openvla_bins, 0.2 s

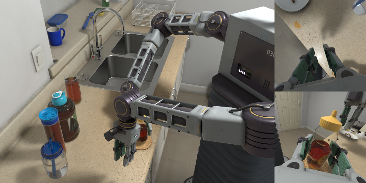R 20 172 1136, 24 76 -60, -97 16 -19, 56. L -48 236 955, -9 86 50, -80 -36 48, 29. Camera 893, 0 -80 -60

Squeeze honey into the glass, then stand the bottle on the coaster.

128 131 131 128 128 128 121 128 128 128 128 128 128 66
